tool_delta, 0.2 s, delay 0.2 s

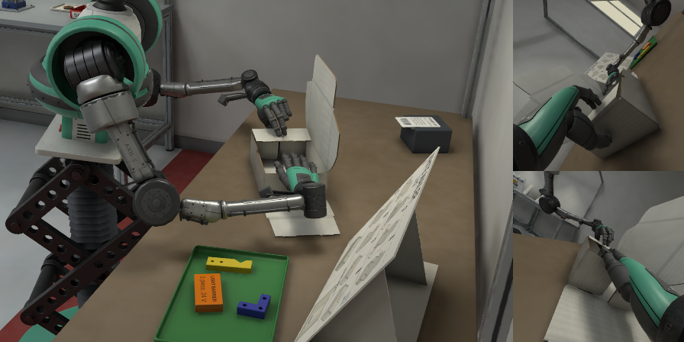R 104 738 1373, -16 81 57, 1 -58 82, 28, tips 49 106 74, 27 143 97, 5 153 102, -18 145 98, -40 122 85. L 87 675 1595, 40 74 -54, -12 63 77, 60, tips 15 -9 124, 23 -85 125, 6 -84 125, -10 -40 66, -22 -39 60. Base. Camera 748, 2 44 90, 100 -4 0

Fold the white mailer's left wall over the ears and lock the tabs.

R500492513500502501502t501498503i500500500m500500500r500500500l499499502 L509511518483500506499t500500500i501500500m500500501r500500500l500500500 B500500500
